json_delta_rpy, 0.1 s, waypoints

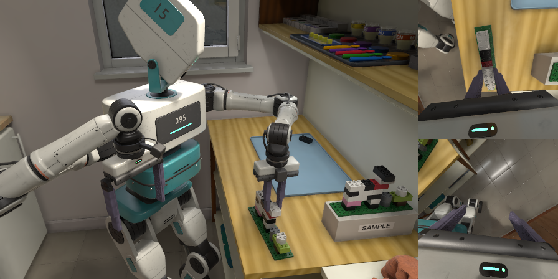R 278 -290 262, 0 0 -100, 0 -100 0, 128. L 454 91 121, 0 0 -100, 62 79 0, 30. Base. Camera 822 -655 775, -58 68 -45, 77 64 -2

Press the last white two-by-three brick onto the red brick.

{"right": {"position": {"x": 0.2, "y": 0.0, "z": 0.1}}, "left": {"position": {"x": 0.3, "y": -0.7, "z": -0.1}, "rotation": {"roll": 0.0, "pitch": 0.1, "yaw": 0.0}, "grip": 0.39}, "base": {"forward": -0.1, "left": 0.1, "turn_left": 0.0}}
